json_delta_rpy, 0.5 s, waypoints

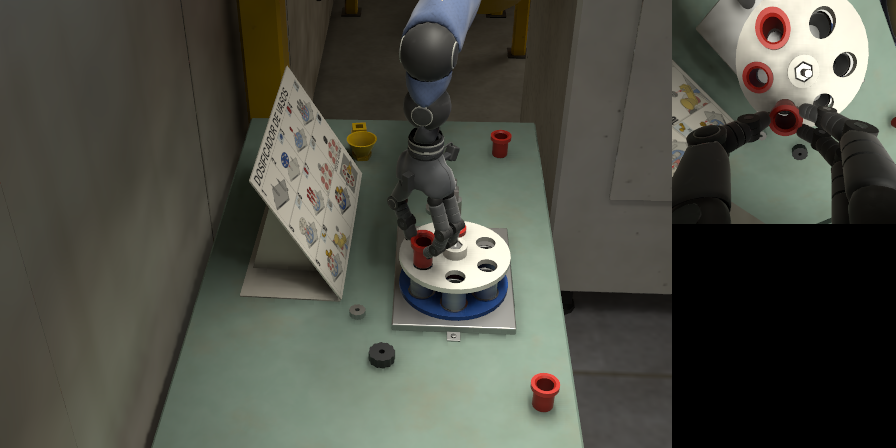R 676 -88 968, 0 1 -100, -80 60 1, 34, tips 0 -29 176, 15 28 178, -15 28 178. Base. Camera 567 1257 2009, 15 -79 -60, -99 -17 -3

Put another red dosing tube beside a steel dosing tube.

{"arm": {"position": {"x": 1.2, "y": 1.7, "z": -3.8}, "grip": 0.13, "thumb": {"thumb_x": 0.0, "thumb_y": 20.6, "thumb_z": -7.0}, "index": {"index_x": 0.0, "index_y": -16.5, "index_z": -5.0}, "middle": {"middle_x": 0.0, "middle_y": -16.0, "middle_z": -5.0}}}
